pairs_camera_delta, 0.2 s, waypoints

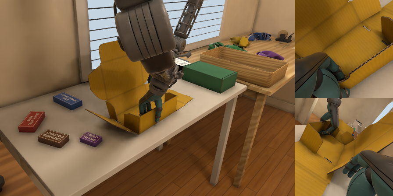R 59 -74 1209, -19 94 29, -62 12 -78, 73, tips 15 3 125, 21 91 125, 4 91 125, -13 91 122. L 30 85 951, 19 94 27, 73 5 -68, 0, tips 16 -41 122, 21 -54 123, 4 -55 122, -12 -54 121. Base. Camera 1271, 4 -89 -46

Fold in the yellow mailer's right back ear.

R: position x=+32 y=+37 z=-53 rotation rx=+8.6 ry=+1.3 rz=-1.4 thumb thumb_x=+0 thumb_y=+0 thumb_z=+0 index index_x=+0 index_y=+0 index_z=+0 middle middle_x=+0 middle_y=+0 middle_z=+0 ring ring_x=+0 ring_y=+0 ring_z=+0 | L: position x=+0 y=+10 z=-2 rotation rx=-0.3 ry=-0.1 rz=+0.6 thumb thumb_x=+3 thumb_y=-25 thumb_z=-13 index index_x=-1 index_y=+12 index_z=-5 middle middle_x=+0 middle_y=+4 middle_z=-1 ring ring_x=+0 ring_y=+3 ring_z=-1 | base forward=+0 left=+0 turn_left=+0.0
